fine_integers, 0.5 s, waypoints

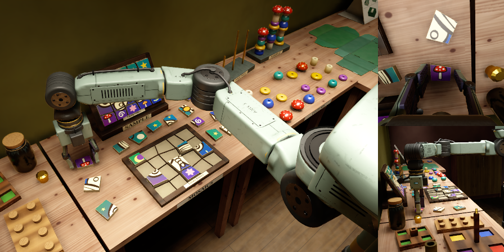R 781 238 714, 0 0 -100, 23 97 0, 57. Base. Camera 151 433 1418, 52 -51 -69, -68 -73 3
78113,23835,71434,-3647,-31185,75,5676,0,0,0

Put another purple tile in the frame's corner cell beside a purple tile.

78167,23843,71164,-3594,-31211,59,3973,-2,8,2
